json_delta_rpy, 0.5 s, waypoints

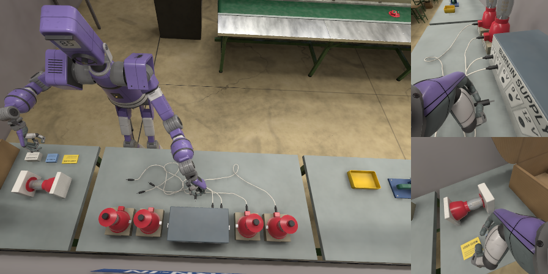R 342 -369 172, -2 70 -72, 74 -47 -48, 11, tips 17 28 106, 17 66 108, 6 43 74, -10 40 66. L 560 487 54, 47 -28 -84, 10 -92 37, 1, tips 18 -34 106, 18 -56 108, 7 -45 65, -11 -42 58. Base. Camera 833 515 1254, -48 1 -88, -3 100 3

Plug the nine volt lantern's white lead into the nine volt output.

{"right": {"position": {"x": -0.4, "y": -0.1, "z": 0.1}, "thumb": {"thumb_x": -0.1, "thumb_y": 0.2, "thumb_z": 0.0}, "index": {"index_x": -0.2, "index_y": -0.3, "index_z": -0.1}, "middle": {"middle_x": 0.0, "middle_y": 0.1, "middle_z": 0.2}, "ring": {"ring_x": 0.0, "ring_y": 0.3, "ring_z": -0.4}}, "left": {"position": {"x": 5.5, "y": 0.0, "z": -2.2}, "rotation": {"roll": -0.1, "pitch": 0.3, "yaw": 0.0}, "grip": 0.00, "thumb": {"thumb_x": 0.0, "thumb_y": -3.3, "thumb_z": -1.5}, "index": {"index_x": 0.6, "index_y": 4.6, "index_z": -2.3}, "middle": {"middle_x": 0.0, "middle_y": 0.2, "middle_z": -0.2}, "ring": {"ring_x": 0.0, "ring_y": 0.0, "ring_z": 0.1}}, "base": {"forward": 0.0, "left": -0.1, "turn_left": 0.0}}
